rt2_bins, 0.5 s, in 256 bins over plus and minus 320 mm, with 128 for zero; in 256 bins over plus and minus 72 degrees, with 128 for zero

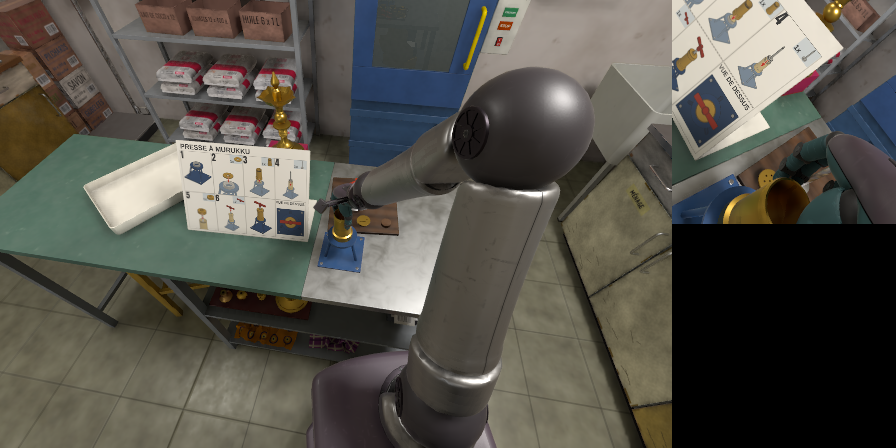R 531 73 179, 0 0 -100, 97 25 0, 47, tips 15 14 125, 24 76 126, 6 76 126, -10 40 66, -21 39 60. Base. Head -6 52. Camera 17 146 809, 61 -7 -79, -10 -99 0

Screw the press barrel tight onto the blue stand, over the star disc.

0 128 128 128 128 128 95 180 128 133 127 128 125 127 128 124 127 128 128 126 128 128 126 128 128 128 128 128
